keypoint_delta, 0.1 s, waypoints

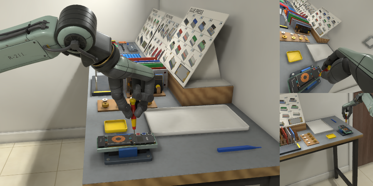R -18 289 650, 8 99 8, 75 -11 65, 1, tips 22 45 148, 31 66 150, 8 62 149, -14 51 69. Base. Camera 425, 0 35 94, 100 0 0

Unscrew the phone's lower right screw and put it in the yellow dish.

R510502494496499507478500510t501506498i498494498m500500500r500500500 B500500500
